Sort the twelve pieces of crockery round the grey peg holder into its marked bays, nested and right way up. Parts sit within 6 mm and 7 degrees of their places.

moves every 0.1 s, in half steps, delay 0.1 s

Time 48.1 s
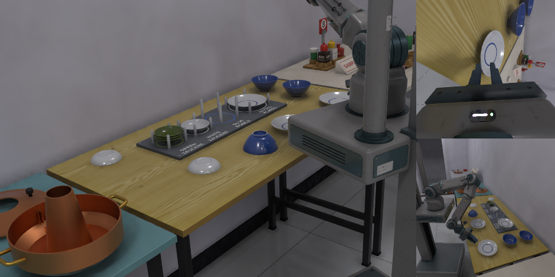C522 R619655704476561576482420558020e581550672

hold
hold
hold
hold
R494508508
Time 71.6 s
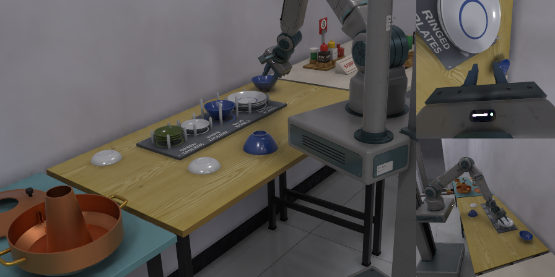C522 R547640741477579556450441563034e576526658

R520512590480530498500
R518518589478528504500
R515524586477524508500
R512528570481518509500
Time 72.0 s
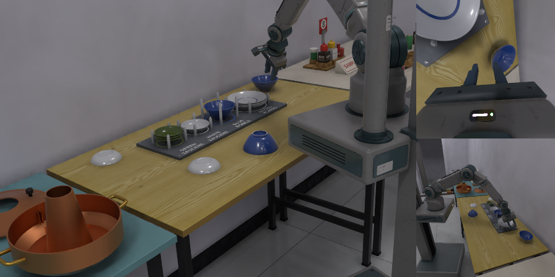C522 R550643760488588546464453581034e588543671

R508528547489512509500
R501516523
R500504507499502502500
R499498502
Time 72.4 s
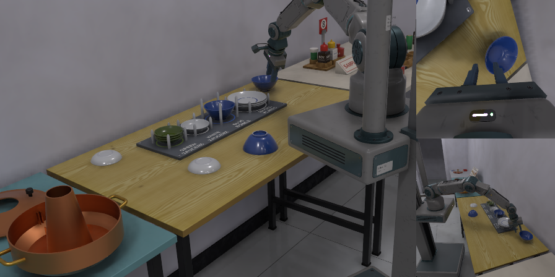C522 R552648769487591540473458586034e591553675

hold
hold
R499512504
R496526509
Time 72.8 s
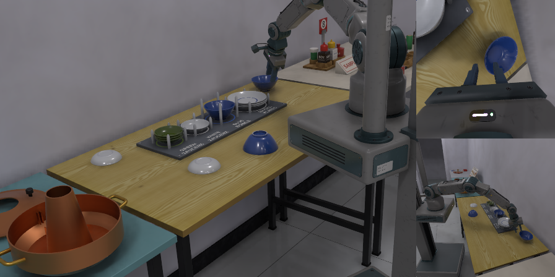C522 R552648769487591540473458587034e590554675

R496536512
R496534512
R497528510
R496522509
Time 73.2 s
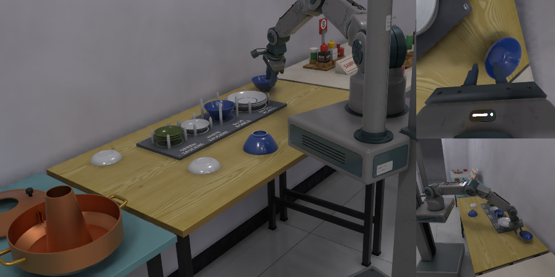C522 R551655772487591540473458587034e589562677

hold
hold
R500500500
R500502500500500500466
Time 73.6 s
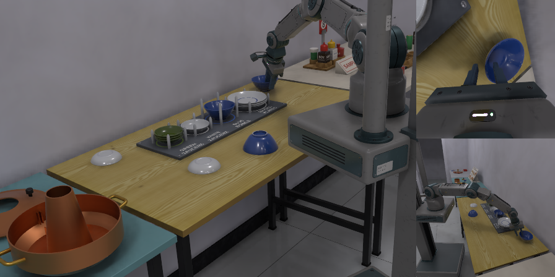C522 R550657773487591540473458587034e589564677

hold
hold
hold
R501490498
